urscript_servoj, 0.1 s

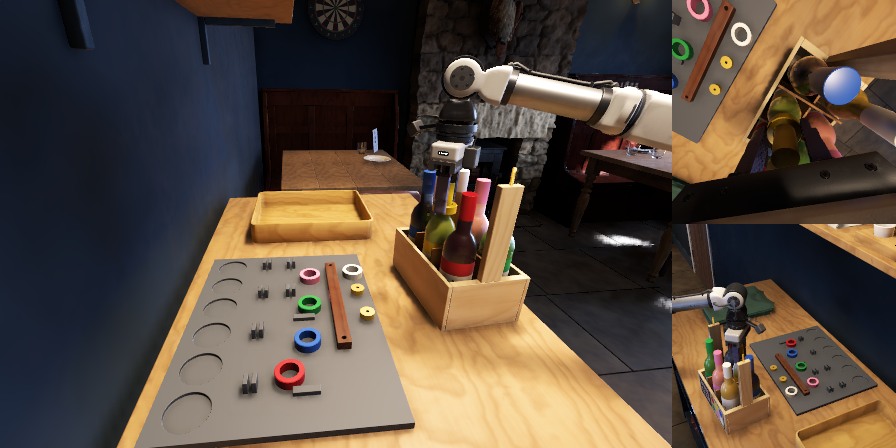R joints 101 99 -82 67 95 -101 12, 488 -573 204, -1 0 -100, -69 -72 0, 44. Torso joints 682. Base. Camera 809 -4 427, -17 -90 -40, -98 18 2
servoj([1.7556, 1.7200, -1.4384, 1.1775, 1.6574, -1.7568, 0.2046])
rq_move(153)
set_torso([0.682])
set_base([0.000, 0.000, 0.0000])

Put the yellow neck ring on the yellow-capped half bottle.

servoj([1.7607, 1.6959, -1.4385, 1.1929, 1.6372, -1.7467, 0.2111])
rq_move(125)
set_torso([0.684])
set_base([0.000, 0.000, 0.0001])
